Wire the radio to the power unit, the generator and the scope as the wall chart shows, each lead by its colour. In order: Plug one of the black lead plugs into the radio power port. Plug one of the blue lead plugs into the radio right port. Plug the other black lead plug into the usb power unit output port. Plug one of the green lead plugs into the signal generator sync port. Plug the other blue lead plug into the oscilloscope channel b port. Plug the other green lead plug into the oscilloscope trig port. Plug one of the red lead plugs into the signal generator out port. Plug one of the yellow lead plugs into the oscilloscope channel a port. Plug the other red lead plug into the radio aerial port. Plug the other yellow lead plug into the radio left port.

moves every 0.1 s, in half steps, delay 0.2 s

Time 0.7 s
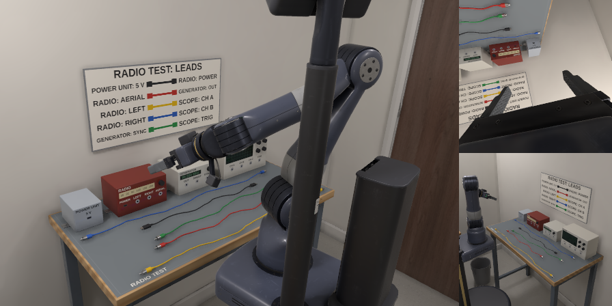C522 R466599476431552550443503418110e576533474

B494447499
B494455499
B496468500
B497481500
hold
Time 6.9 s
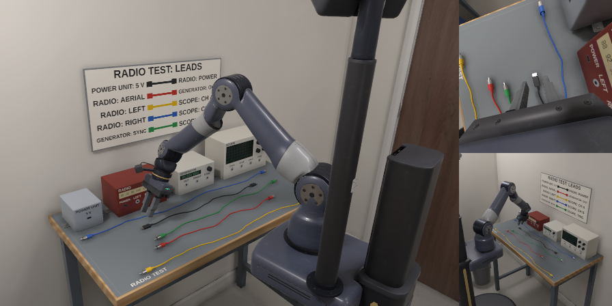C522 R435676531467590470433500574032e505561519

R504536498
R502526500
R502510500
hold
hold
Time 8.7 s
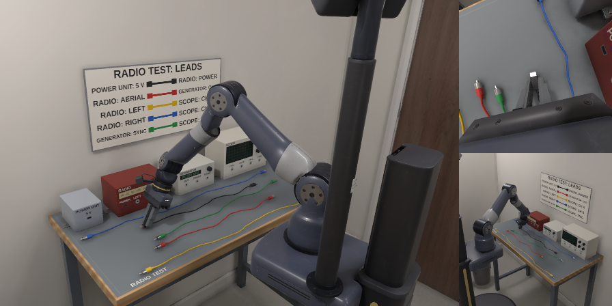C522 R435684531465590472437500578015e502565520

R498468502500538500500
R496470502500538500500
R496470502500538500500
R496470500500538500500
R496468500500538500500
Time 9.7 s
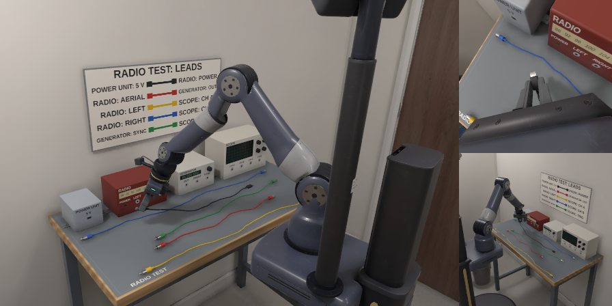C522 R431669531456590501502500600015e508552508

R479510510498540500500
R481512512500540502500
R481514514500540502500
R483516513500540500500
R485516515500538500500
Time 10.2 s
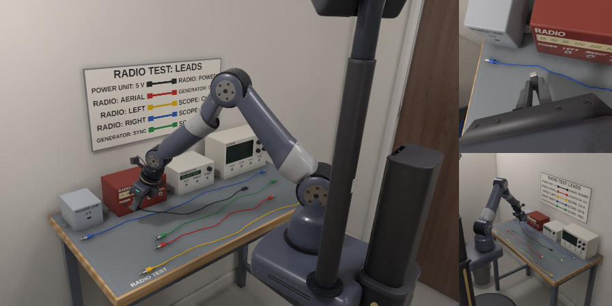C522 R425670533459590517538500593015e504555504

R485516515500538502500
R487516513500536502500
R491510511500528500500
R495506508500520500500
R496506506498512500500
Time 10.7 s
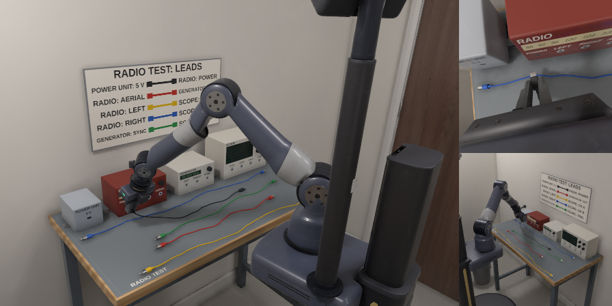C522 R420675537467590530567500574015e497562503

R496504504
hold
hold
hold
hold
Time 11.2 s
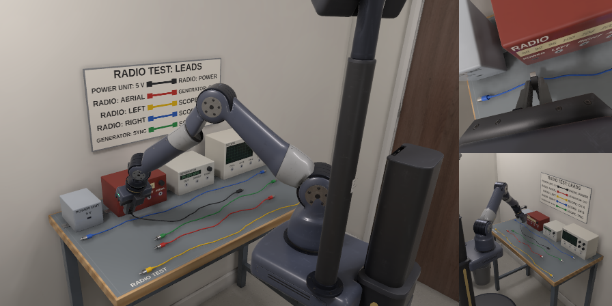C522 R418677538471590533574500567015e495565503

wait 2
R503500508
R501502518
R500502522
R498500522
R497500518
R495498514
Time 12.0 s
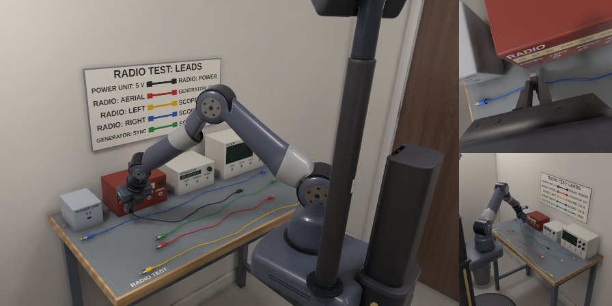C522 R418677542471590532574500567015e494566505

R497498510
R497498510
R493498511502500502500
R491498513
R489498515502500502500
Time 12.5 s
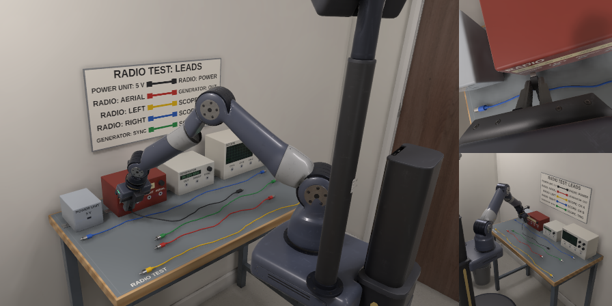C522 R416678545471590533574500567015e494568507

R485498519502500504500
R482496523
R478496526504500506500
hold
R483496519
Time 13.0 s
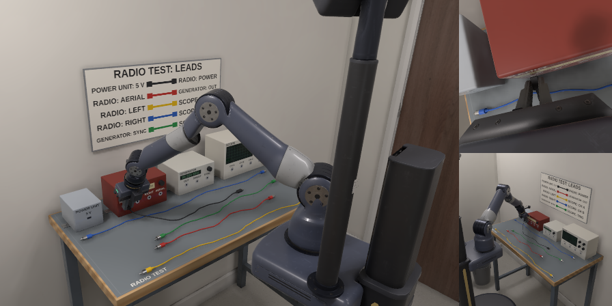C522 R414678547471590533574500567015e493570507

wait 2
R491496511
R498498504502498504500
R502498500
R504498498500500502500
hold
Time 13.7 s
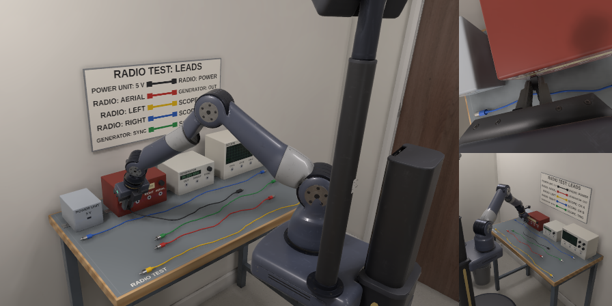C522 R414678547471590533574500567015e493570508

hold
hold
hold
R504498498500500500516
hold
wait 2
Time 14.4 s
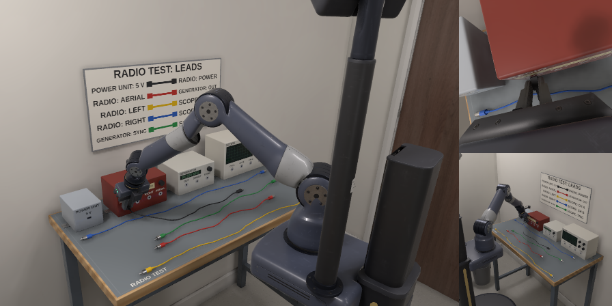C522 R414678547470589533574500567015e493569507

hold
hold
R508488495500498500500
R513474485500494500500
R514460473500486500500
R509458463502476498500
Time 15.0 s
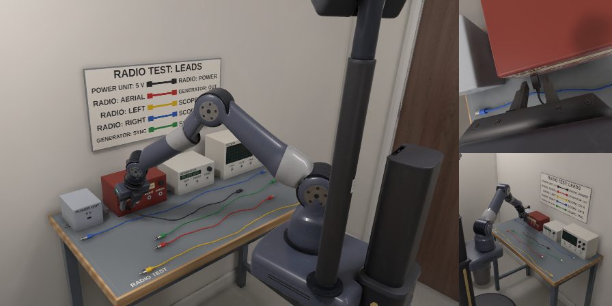C522 R415677546470590533574500567031e494569507

R499460458504468496500
R484466453504464496500
R472474454502462498500
R464484455502462498500
R459492457504462498500
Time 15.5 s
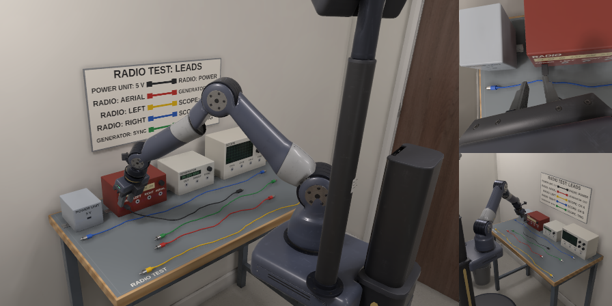C522 R415667536465590527556497583031e498560502

R455498457504462498500
R455504461504464500500
R457508461504464500500
R463514457504464500500
R468520452504462500500
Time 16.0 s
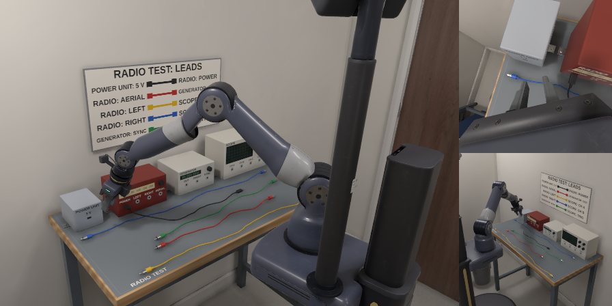C522 R403666525459590516524493597031e495564500

R474526452504464500500
R477528458504466500500
R478528470504470500500
R479520486502476502500
R486512495500486502500
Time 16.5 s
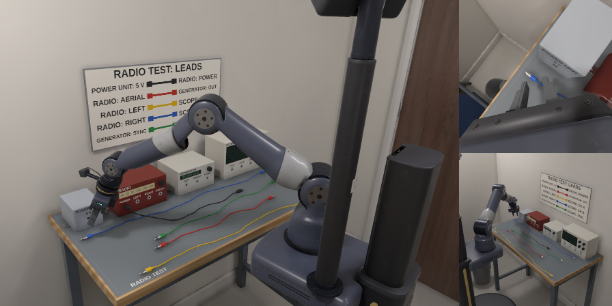C522 R394672513457590506491489599031e489572497

R494506498500492500500
R500502498
hold
hold
hold
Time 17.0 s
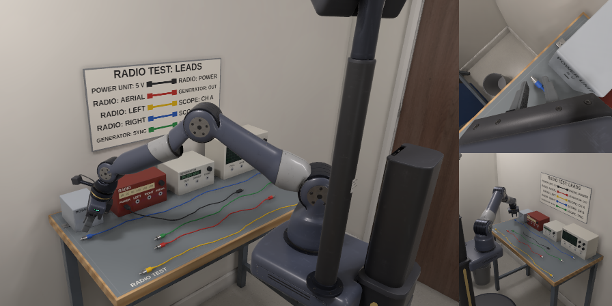C522 R390676510456590501478488597031e486577497

R502500502502494502497
R502502504504486504500
R502504504504478504500
R502506504506474504500
R502510504506470504500
R502510502506466504500
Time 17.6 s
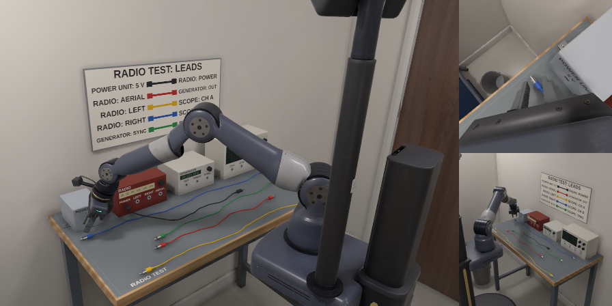C522 R390677511455589499469486594028e486578498

R502510500508464503500
R504512500508466503500
R506514500506472504500
R504516500504480504500
R502518500502488502500
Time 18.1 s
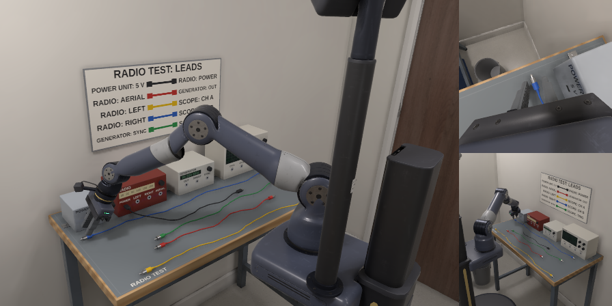C522 R390681511454588490442478579028e485581501

R502520498500496498500
R508516493489500491500
R513508489481500483493
R515504491479500482500
R513502489481500481500
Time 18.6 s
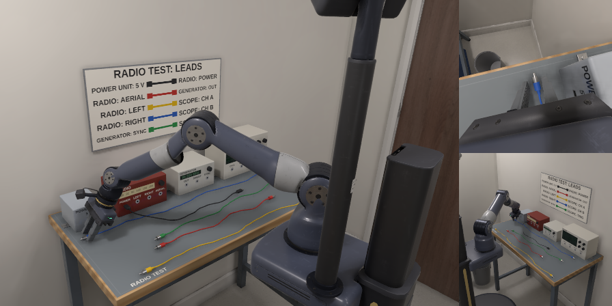C522 R390686510456589485434480573028e484585503

R510502493485500487500
hold
R504498500
R504498498500500500500
R502498500500500500486
